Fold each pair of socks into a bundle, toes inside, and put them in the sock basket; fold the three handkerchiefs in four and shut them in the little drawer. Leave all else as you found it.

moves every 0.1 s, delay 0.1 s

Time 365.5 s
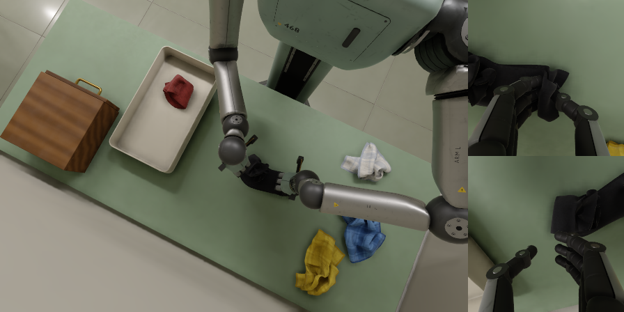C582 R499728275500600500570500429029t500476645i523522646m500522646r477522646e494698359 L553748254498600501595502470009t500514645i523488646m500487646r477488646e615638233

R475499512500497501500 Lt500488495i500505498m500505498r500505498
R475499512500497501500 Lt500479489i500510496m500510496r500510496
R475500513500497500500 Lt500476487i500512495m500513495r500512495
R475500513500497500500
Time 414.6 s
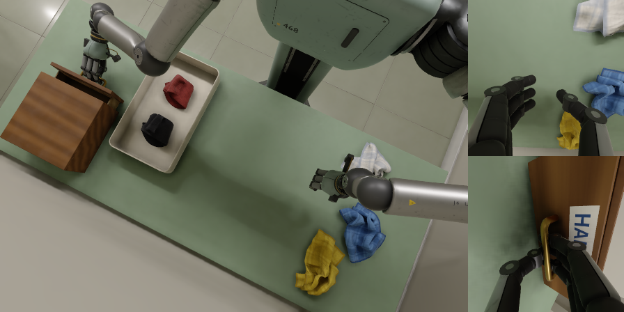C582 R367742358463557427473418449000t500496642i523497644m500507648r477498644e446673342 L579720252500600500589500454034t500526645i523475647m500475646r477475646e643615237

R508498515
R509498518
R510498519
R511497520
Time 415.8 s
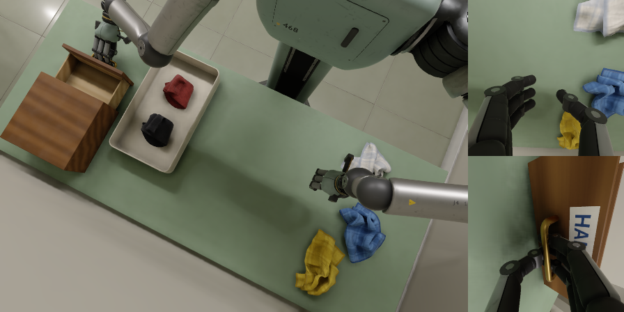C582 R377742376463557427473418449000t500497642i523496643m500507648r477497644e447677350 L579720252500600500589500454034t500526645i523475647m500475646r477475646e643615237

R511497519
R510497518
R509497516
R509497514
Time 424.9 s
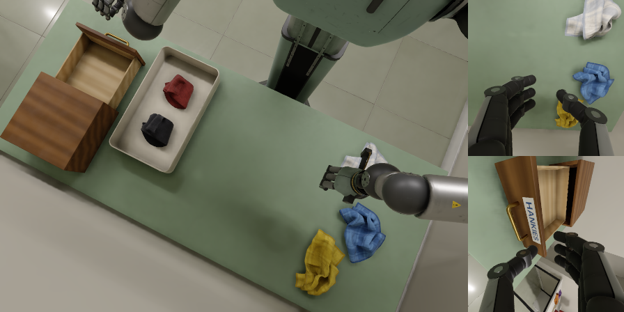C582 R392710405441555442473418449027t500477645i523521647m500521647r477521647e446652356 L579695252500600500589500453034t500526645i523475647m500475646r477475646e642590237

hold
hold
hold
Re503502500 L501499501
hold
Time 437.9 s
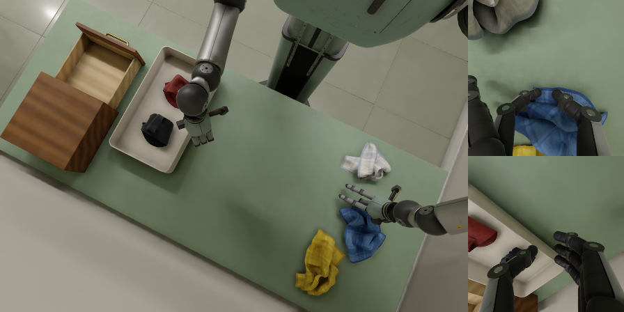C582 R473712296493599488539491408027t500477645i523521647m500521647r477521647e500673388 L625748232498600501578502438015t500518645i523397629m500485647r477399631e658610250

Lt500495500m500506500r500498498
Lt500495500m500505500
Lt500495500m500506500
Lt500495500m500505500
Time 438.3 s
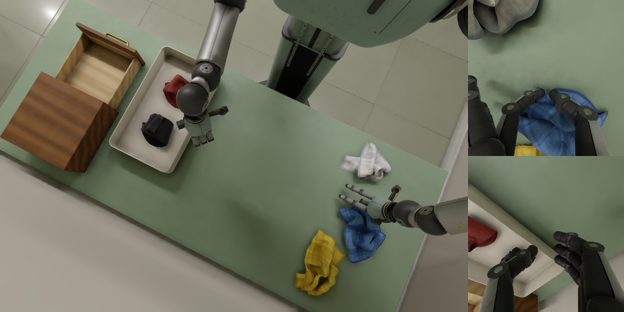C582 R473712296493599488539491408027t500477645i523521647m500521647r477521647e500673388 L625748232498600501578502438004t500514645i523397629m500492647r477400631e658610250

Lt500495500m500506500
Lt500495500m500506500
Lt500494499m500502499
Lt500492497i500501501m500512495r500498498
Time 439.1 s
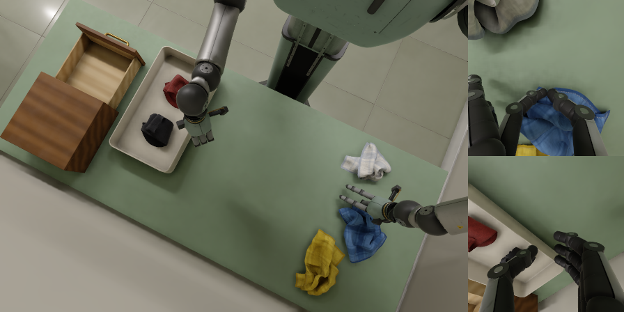C582 R473712296493599488539491408027t500477645i523521647m500521647r477521647e500673388 L625748232498600501578502438000t500511646i523402633m500495648r477405636e658610250

L500502502i500506505r500503502
Li500507505r500502501
Lr500501500
hold
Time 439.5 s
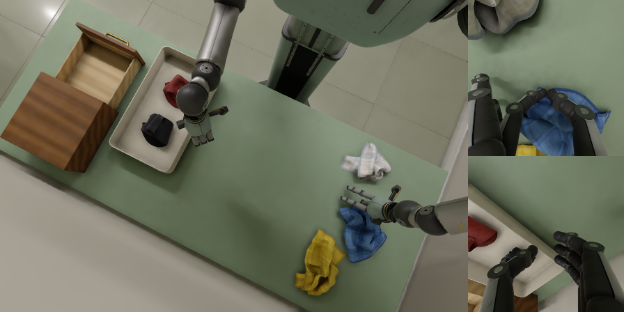C582 R472712296493599488539491408027t500477645i523521647m500521647r477521647e500673388 L625748232498600501578503438000t500510645i523409639m500495647r477413641e658610250

Li500504503r500497498
Li500505503
Li500503502
Li500500499
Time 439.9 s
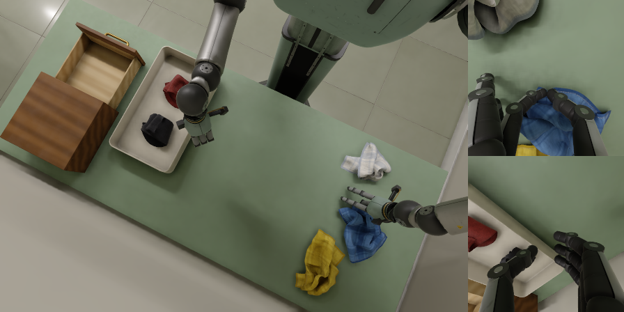C582 R472712296493599488539491408027t500477645i523521647m500521647r477521647e500673388 L625748232498600501578503438000t500510645i523414642m500495647r477415642e658610250

Li500501500r500497498
hold
Li500505502
Li500505503
Li500505502
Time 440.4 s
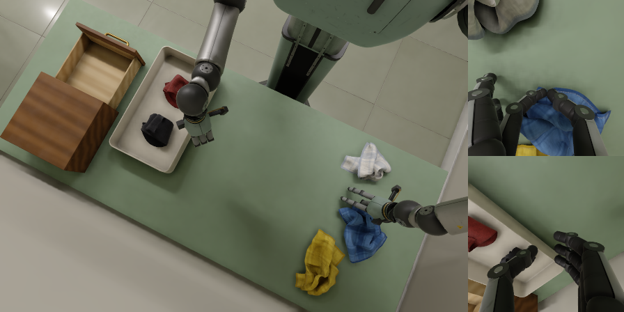C582 R472712296493599488539491408027t500477645i523521647m500521647r477521647e500673388 L625748232498600501578503438000t500510645i523417643m500495647r477414642e658610250

Li500504502
L500501502
L500499502
L500496502
L500493501
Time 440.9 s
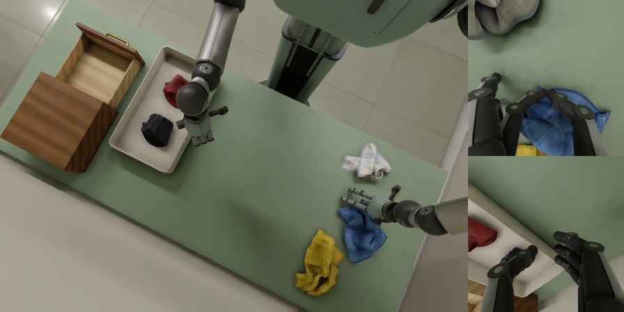C582 R473712296493599488539491408027t500477645i523521647m500521647r477521647e500673388 L625748232498600502578503438000t500510645i523422645m500495647r477414642e659610250

L499490501
L500489501
L500489502
L499490501
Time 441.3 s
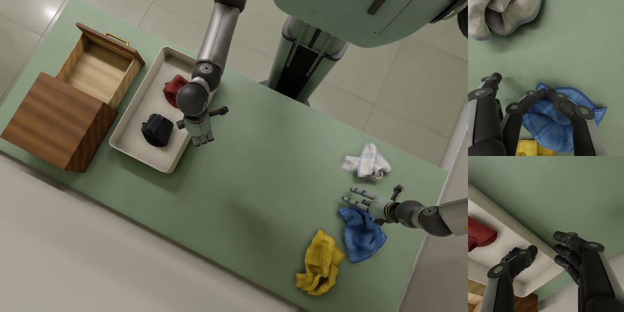C582 R473712296493599488539491408027t500477645i523521647m500521647r477521647e500673388 L625744232498600502578503438000t500510645i523422645m500495647r477414642e661608251

L499491501
L500493501
L500496501
hold
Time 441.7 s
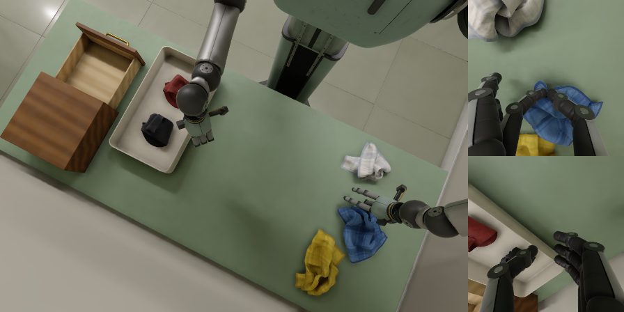C582 R473712296493599488539491408027t500477645i523521647m500521647r477521647e500673388 L625741232498600501578503438000t500510645i523422645m500495647r477414642e662606252

hold
L500493501
L500487500
L500481499
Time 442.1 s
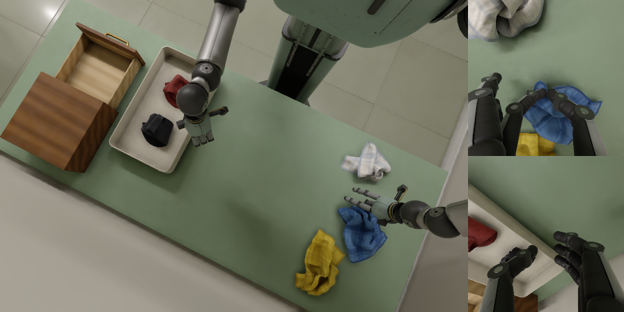C582 R473712296493599488539491408027t500477645i523521647m500521647r477521647e500673388 L625740232498600502578503438000t500510645i523422645m500495647r477414642e663605253

L501477498499500499500e507488504
L501474498e508486505
L500472498
L500470497500500499500
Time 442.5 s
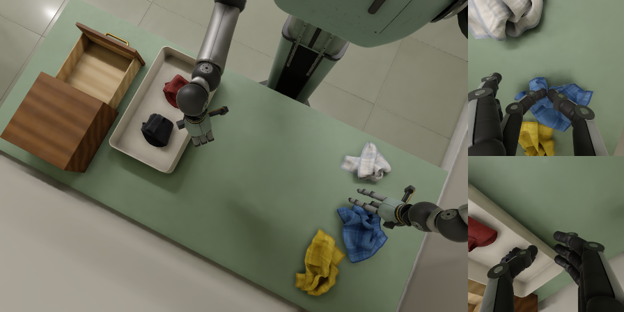C582 R473712296493599488539491408027t500477645i523521647m500521647r477521647e501672388 L625730231498600501578502438000t500510645i523422645m500495647r477414642e667600255

L499470497
L499472498
L499472497
L498472497499500500500
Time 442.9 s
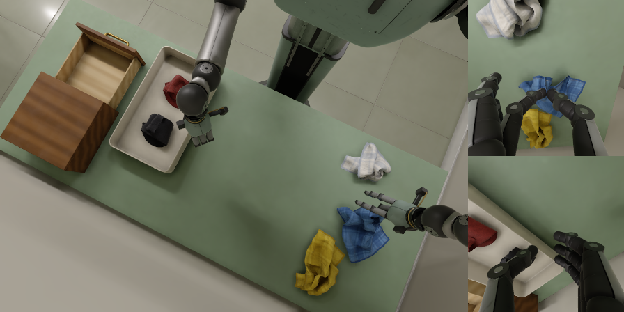C582 R473712296493599488539492408027t500477645i523521647m500521647r477521647e501672388 L625718229499600501578501438000t500510645i523422645m500495647r477414642e672595259

L498471497
L498470497499499501500
L497471498499499502500
L497471497498499502500
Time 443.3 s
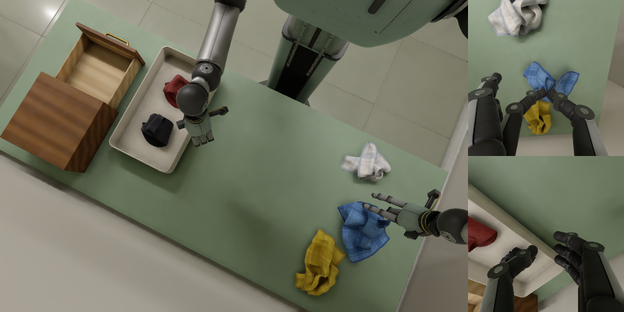C582 R473712296493599488539491408027t500477645i523521647m500521647r477521647e501672388 L625705227498600499579501438000t500510645i523422645m500495647r477414642e676592264

L497470496498499503500
L496470497499499503500
L496469497499499502500
L496470497498499502500
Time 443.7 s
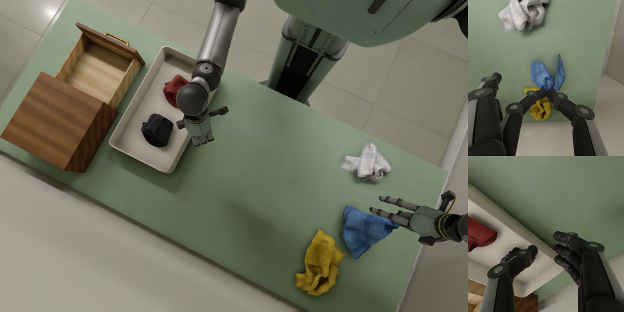C582 R473712296493599488539491408027t500477645i523521647m500521647r477521647e501672388 L623692225494600497580503439000t500510645i523422645m500495647r477414642e679590269

L495470497498499503500
L495470497498499503500
L495472496498499503500
L494474496
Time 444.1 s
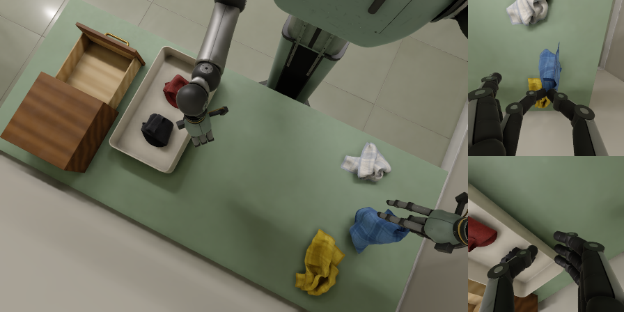C582 R473712296493599488539491408027t500477645i523521647m500521647r477521647e501672388 L621679223490599494580504441000t500510645i523422645m500495647r477414642e682588273

L494474496499499502500
L493476496499499503500
L492477496499499504500
L489477497500499504500
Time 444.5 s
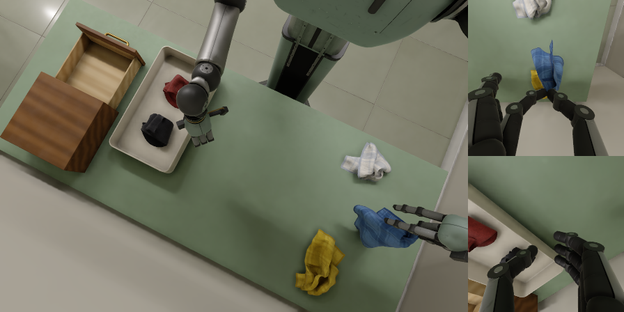C582 R473712296493599488539491408027t500477645i523521647m500521647r477521647e501672388 L619668221486599492581506442000t500510645i523422645m500495647r477414642e682588274

L485477498501499505500
L480478499501498505500
L477479500501498505500
L474480502501498505500
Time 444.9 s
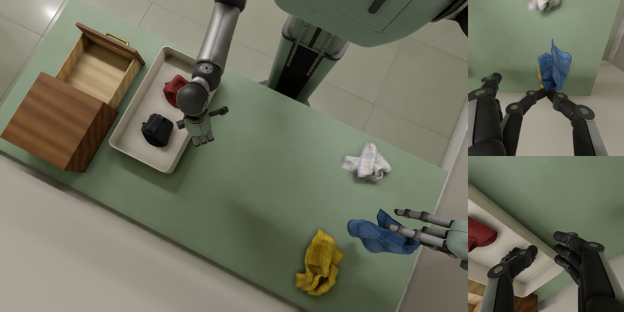C582 R473712296493599488539491408027t500477645i523521647m500521647r477521647e501672388 L612659219479597492582513444000t500510645i523422645m500495647r477413642e681587272

L473482503501498505500
L474487504501499505500
L474490504501499505500
L475493505502499504500
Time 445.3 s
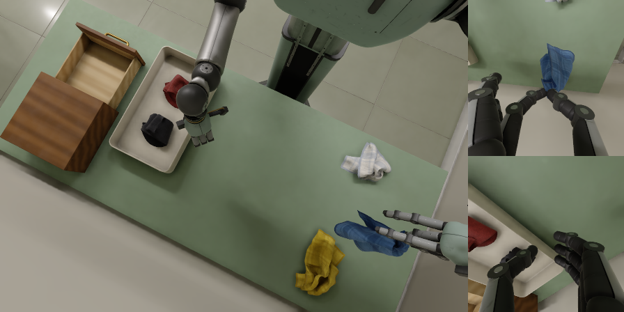C582 R472712296493599488539491408027t500477645i523521647m500521647r477521647e501672388 L601651220472596493582520446000t500510645i523422645m500495647r477413642e678585268

L475495505502499503500
L475497505502499503500
Re500501499 L474497506502499503500e490494488
L474497507501499503500
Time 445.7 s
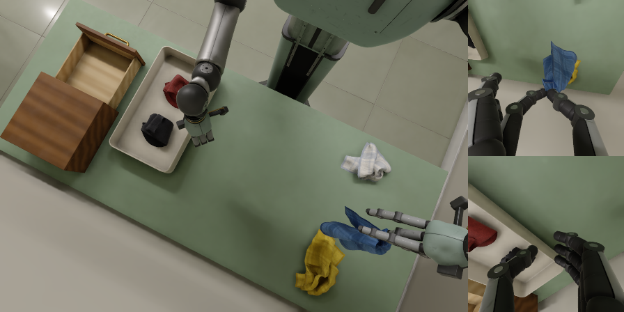C582 R473712296493599488539491408027t500477645i523521647m500521647r477521647e501672388 L590649221467594495582526448000t500510645i523422645m500495647r477413642e675585262

L473496507501499503500
L473498509502500502500
L473497508502500502500
L472497508502499503500
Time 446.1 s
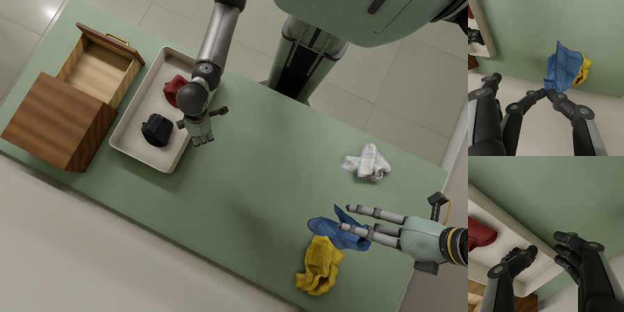C582 R473712296493599488539491408027t500477645i523521647m500521647r477521647e501673388 L578649224464593497581530450000t500510645i523422645m500495647r477413642e670582257

L472498509502499503500
L472498511502499502500
L471498511502499502500
L472498511501499503500
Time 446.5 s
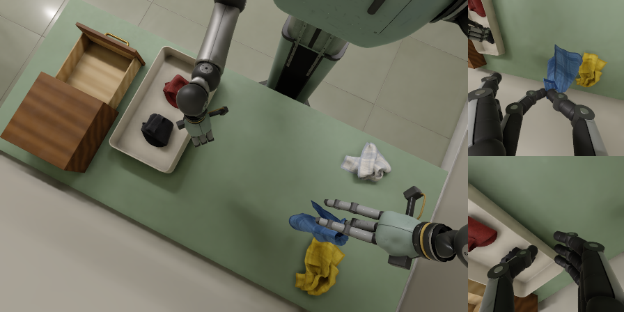C582 R473712296493599488539491408027t500477645i523521647m500521647r477521647e501673388 L566648227461592500581534452000t500510645i523422645m500494648r477413642e663581250

L475498510501500503500e485495490
L480499510501500502500
L485499507
L492499505501500501500
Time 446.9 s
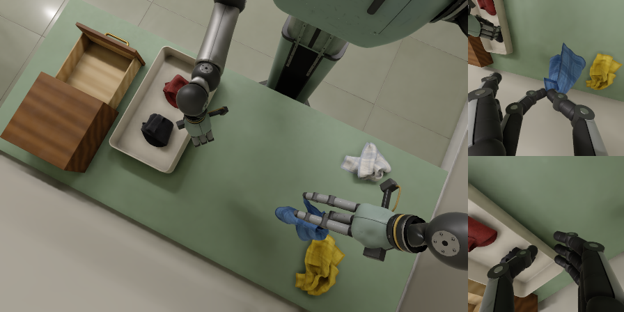C582 R472712296493599488539491408027t500477645i523521647m500521647r477521647e501673388 L555648231458591501580538454000t500510645i523422645m500495648r477413642e657580246

L497499502
hold
hold
hold
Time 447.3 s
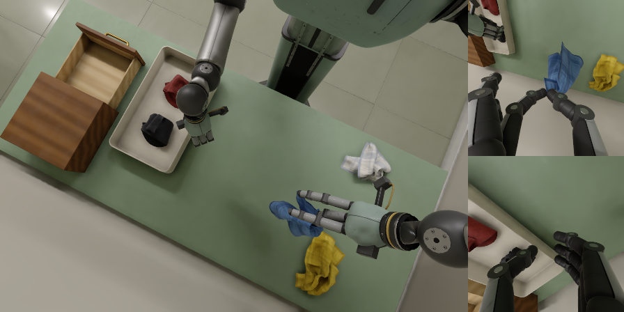C582 R472712296493599488539491408027t500477645i523521647m500521647r477521647e501673388 L553648232457590502580539454000t500510645i523422645m500495648r477413642e655580245

hold
hold
hold
hold
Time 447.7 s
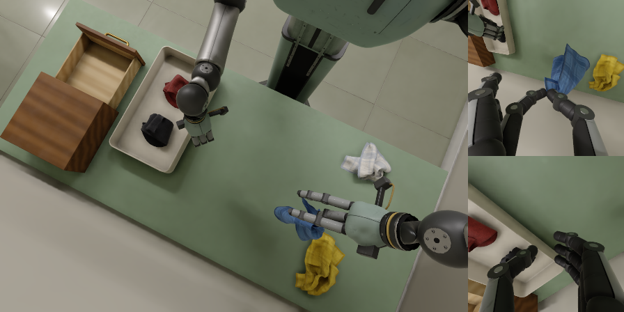C582 R472712296493599488539491408027t500477645i523521647m500521647r477521647e501673388 L553648232457590502580539454000t500510645i523422645m500495648r477413642e655580245

hold
hold
hold
hold
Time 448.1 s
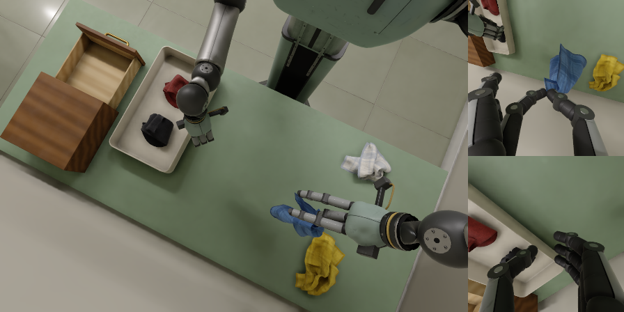C582 R473712296493599488539491408027t500477645i523521647m500521647r477521647e501673388 L553648232457590502580539454000t500510645i523422645m500495648r477413642e655580245

hold
hold
hold
hold
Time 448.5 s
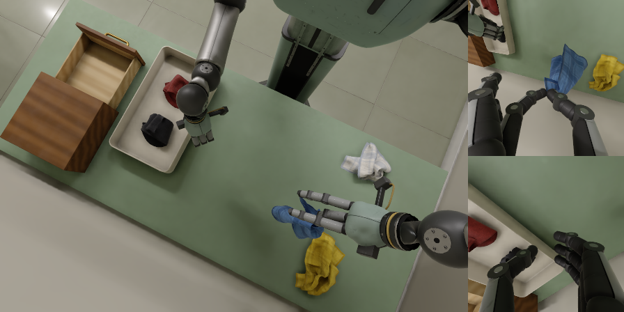C582 R473712296493599488539491408027t500477645i523521647m500521647r477521647e501673388 L553648232457590502580539454000t500510645i523422645m500495648r477413642e655580245

hold
hold
hold
hold
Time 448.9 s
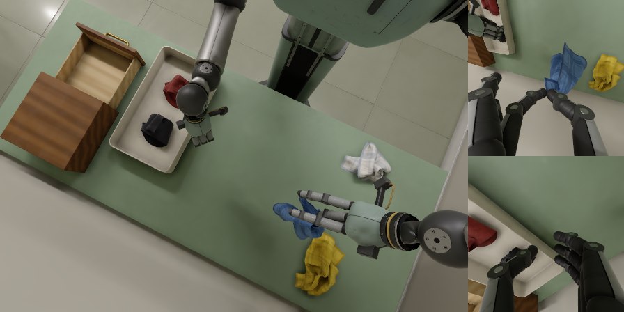C582 R473712296493599488539491408027t500477645i523521647m500521647r477521647e501673388 L553648232457590502580539454000t500510645i523422645m500495648r477413642e655580245

hold
hold
hold
hold
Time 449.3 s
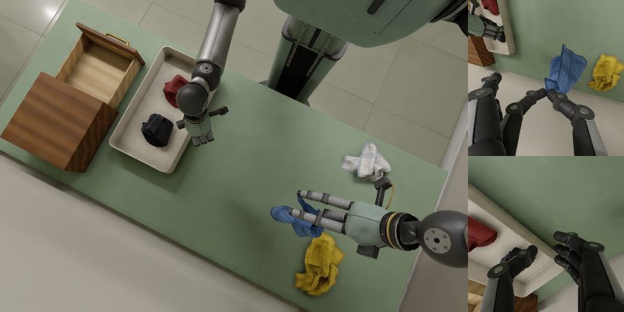C582 R473712296493599488539491408027t500477645i523521647m500521647r477521647e501673388 L553648232457590502580539454000t500510645i523422645m500495648r477413642e655580245

hold
hold
hold
hold
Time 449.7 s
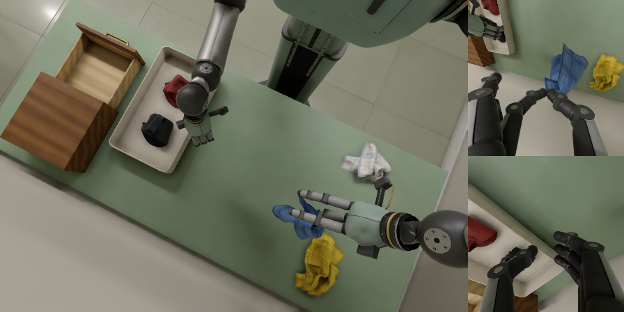C582 R473712296493599488539491408027t500477645i523521647m500521647r477521647e501673388 L553648232457590502580539454000t500510645i523422645m500495648r477413642e655580245

hold
hold
hold
hold
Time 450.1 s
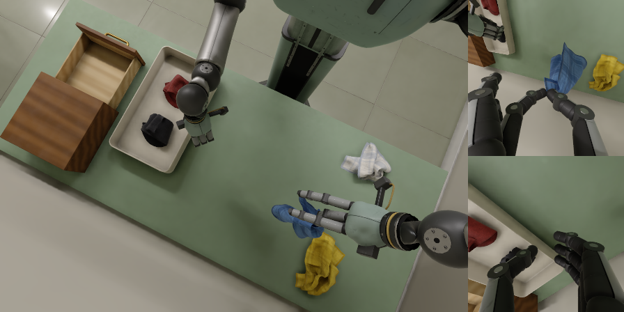C582 R473712296493599488539491408027t500477645i523521647m500521647r477521647e501673388 L553648232457590502580539454000t500510645i523422645m500495648r477413642e655580245

hold
hold
hold
hold
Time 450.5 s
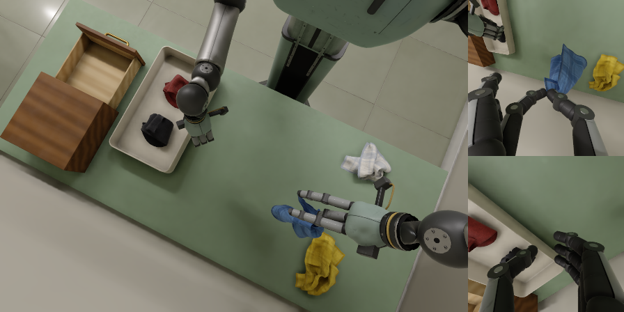C582 R473712296493599488539491408027t500477645i523521647m500521647r477521647e501673388 L553648232457590502580539454000t500510645i523422645m500495648r477413642e655580245

hold
hold
hold
hold
hold
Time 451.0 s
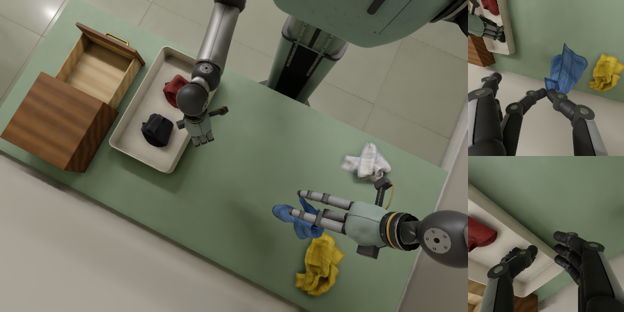C582 R473712296493599488539491408027t500477645i523521647m500521647r477521647e501673388 L553648232457590502580539454000t500510645i523422645m500495648r477413642e655580245

hold
hold
hold
hold
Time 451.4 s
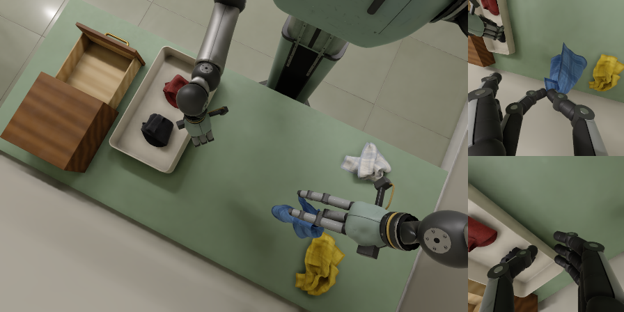C582 R473712296493599488539491408027t500477645i523521647m500521647r477521647e501673388 L553648232457590502580539454000t500510645i523422645m500495648r477413642e655580245

hold
L496499503
L493499504
L489499505
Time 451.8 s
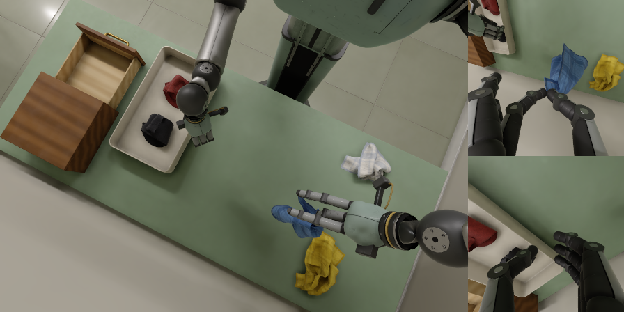C582 R473712296493599488539491408027t500477645i523521647m500521647r477521647e501673388 L552648232457590502580539454000t500510645i523422645m500495648r477413642e655580244

L486499506
L484499507
L483499508
L483499508
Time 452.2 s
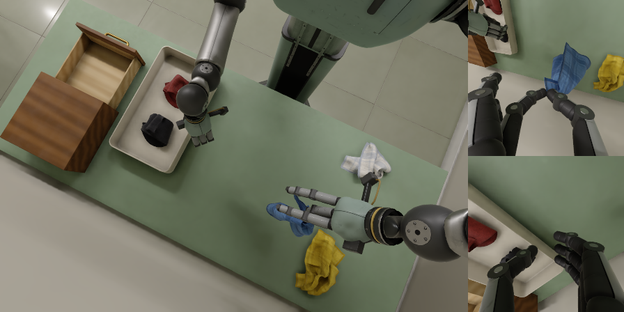C582 R472712296493599488539491408027t500477645i523521647m500521647r477521647e501673388 L546648234457590502580539454000t500510645i523422645m500495648r477413642e650579241

L483499507
L483499507
L483499507
L483499507
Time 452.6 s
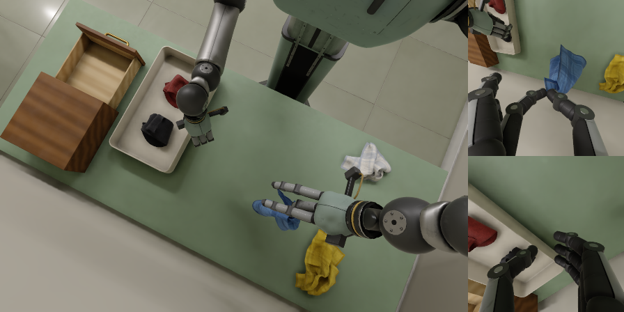C582 R472712296493599488539491408027t500477645i523521647m500521647r477521647e501673388 L538648237458590502580539454000t500510645i523422645m500495648r477413642e643579238

L483499507
L483499508
L483499508e482496494
L483499507e480494495
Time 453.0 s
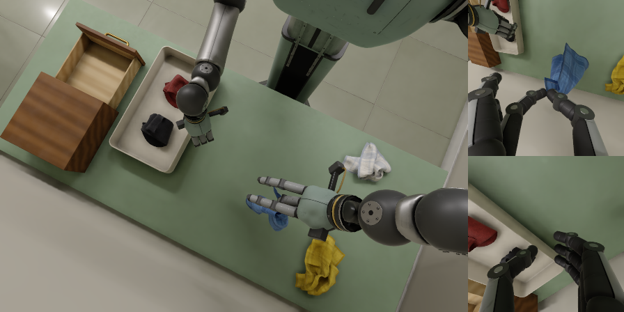C582 R472712296493599488539491408027t500477645i523521647m500521647r477521647e501673388 L531648240458591502580539454000t500510645i523422645m500495648r477413642e635578235

L483499507
L484499507
L484499507
L483499507
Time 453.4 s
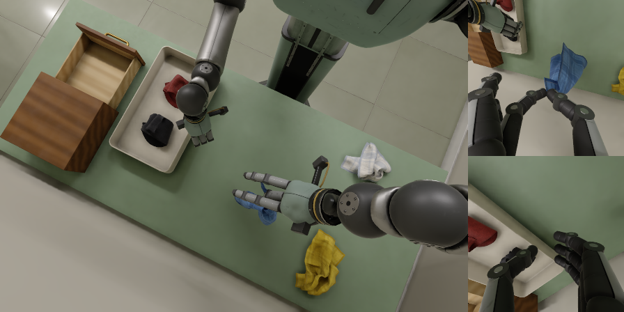C582 R472712296494599488539491408027t500477645i523521647m500521647r477521647e501673388 L523648242458591502580539454000t500510645i523422645m500495648r477413642e627577232

L483499507
L484499507
L486499507
L489499505
